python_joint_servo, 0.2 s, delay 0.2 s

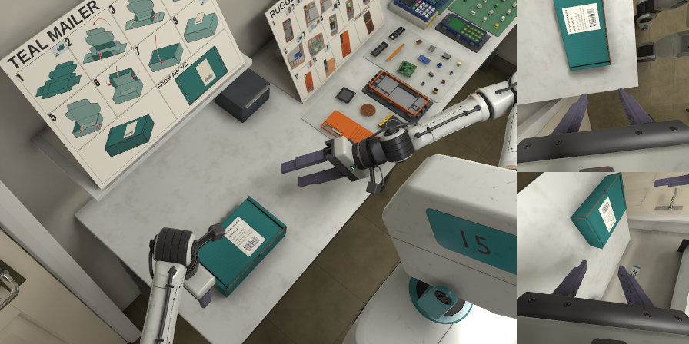R joints 97 71 -112 135 39 -31 -39, 471 -135 961, 62 54 -57, 44 37 82, 70. L joints 89 50 -77 106 93 -102 -33, 446 232 979, 0 0 -100, -100 -1 0, 70. Torso joints 349. Base. Camera 124 371 2100, 32 -35 -88, -74 -68 0
right.servo_j([1.686, 1.242, -1.963, 2.355, 0.686, -0.533, -0.682])
right.gripper.move(0.070)
left.servo_j([1.556, 0.867, -1.346, 1.842, 1.621, -1.776, -0.578])
left.gripper.move(0.070)
torso.move(0.349)
base.move(0.000, 0.000, 0.000)

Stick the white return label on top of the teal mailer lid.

right.servo_j([1.792, 1.222, -2.062, 2.357, 0.679, -0.523, -0.647])
left.servo_j([1.579, 0.916, -1.355, 1.840, 1.637, -1.782, -0.626])
torso.move(0.346)
